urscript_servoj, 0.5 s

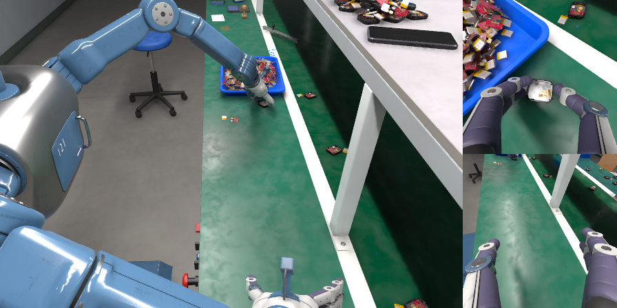R joints 139 40 80 30 -60 -34, 623 -312 898, 32 75 -59, 95 -27 16, 126, tips 0 -75 146, 12 74 147, -12 74 147. L joints 122 29 72 -74 -28 162, 684 554 771, 38 47 -79, 65 -75 -13, 38, tips 0 30 145, 12 -20 147, -12 -30 147. Torso joints 568. Camera 502 -649 1448, 4 79 -61, 100 -5 0
servoj([2.4308, 0.6991, 1.3967, 0.5152, -1.0443, -0.5875]) # right
rq_move(0) # right
set_thumb([0.000, -0.075, 0.146]) # right
set_index([0.012, 0.074, 0.147]) # right
set_middle([-0.012, 0.074, 0.147]) # right
servoj([2.1313, 0.5044, 1.2493, -1.2979, -0.4891, 2.8249]) # left
rq_move(178) # left
set_thumb([0.000, 0.030, 0.145]) # left
set_index([0.012, -0.020, 0.147]) # left
set_middle([-0.012, -0.030, 0.147]) # left
set_torso([0.568])

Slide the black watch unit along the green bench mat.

servoj([2.4291, 0.6972, 1.3956, 0.5174, -1.0446, -0.5881]) # right
servoj([2.1232, 0.5038, 1.2387, -1.2882, -0.4870, 2.8162]) # left
rq_move(189) # left
set_thumb([0.000, 0.031, 0.145]) # left
set_index([0.012, -0.009, 0.147]) # left
set_middle([-0.012, -0.029, 0.147]) # left
